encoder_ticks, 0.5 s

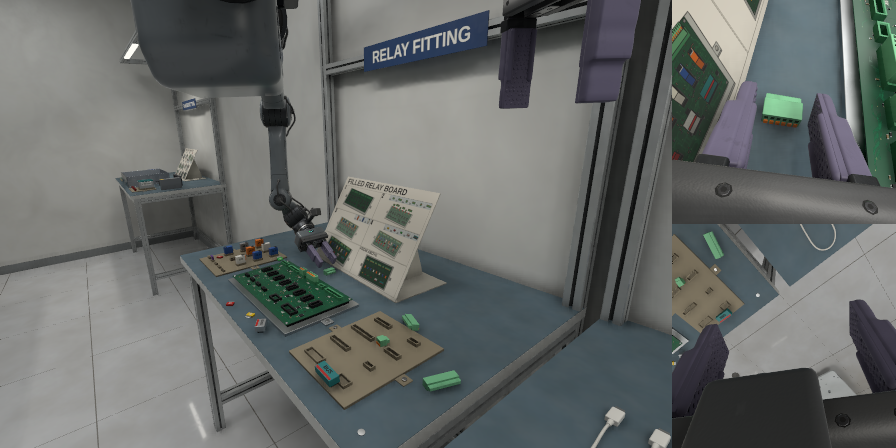R joints -9 131 7 137 -56 24 150, 329 -360 462, 0 0 -100, 0 -100 0, 94. L joints 7 65 -99 74 38 40 -137, 178 353 33, 40 -76 -50, -88 -47 0, 40. Torso joints 621. Base. Camera 94 -671 443, 11 95 -28, 99 -13 -4
1950,3539,2123,3603,1414,2316,3751,94,2126,2783,921,2890,2476,2505,486,40,621,0,0,2048

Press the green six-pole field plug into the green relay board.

1950,3539,2123,3603,1414,2316,3751,94,2120,2739,932,2841,2474,2508,492,40,621,0,0,2048
